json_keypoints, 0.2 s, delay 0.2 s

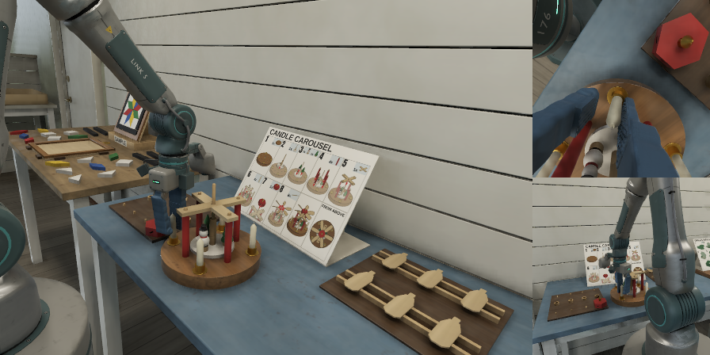R 389 -67 79, 0 -1 -100, 99 12 0, 28. Base. Camera -133 -573 442, 84 44 -31, 48 -87 7
{"arm": {"points": [389.3, -65.7, 199.0, 365.3, -69.6, 79.0, 413.0, -63.9, 78.9]}, "base": [0.0, 0.0, 0.000]}

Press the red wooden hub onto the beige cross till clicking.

{"arm": {"points": [391.8, -58.7, 250.7, 348.3, -64.5, 130.7, 435.7, -54.0, 130.8]}, "base": [0.1, 0.2, 0.000]}
